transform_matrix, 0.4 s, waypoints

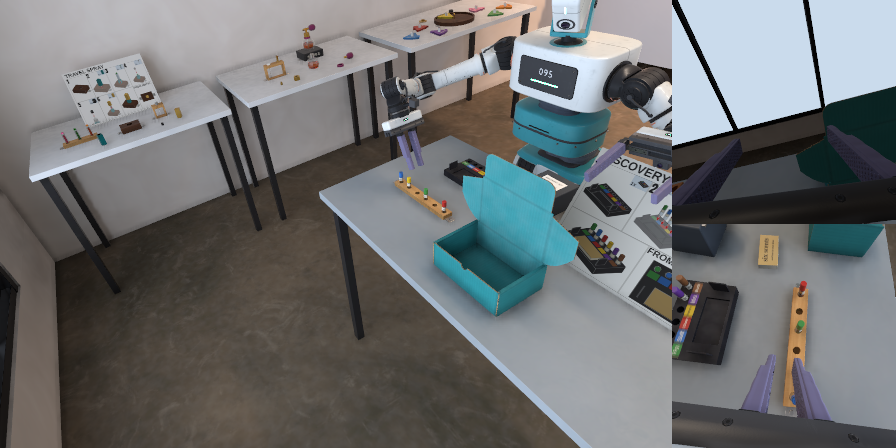R 533 -151 100, 0 45 -90, 100 -4 -1, 26. L 481 472 308, 97 3 -23, 0 -99 -12, 128. Base. Camera 1302 870 875, -31 -72 -61, -86 49 -14
right matrix: 0.037 0.999 0.004 0.533 0.895 -0.035 0.445 -0.151 0.445 -0.012 -0.895 0.100; gripper: 0.026
left matrix: 0.232 0.001 0.973 0.481 -0.116 -0.993 0.029 0.472 0.966 -0.119 -0.230 0.308; gripper: 0.128
base: 0.000 0.000 0.000

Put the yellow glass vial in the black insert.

right matrix: 0.044 0.999 0.017 0.559 0.898 -0.047 0.438 -0.159 0.438 -0.004 -0.899 0.060
left matrix: 0.232 0.001 0.973 0.481 -0.116 -0.993 0.028 0.472 0.966 -0.119 -0.230 0.308
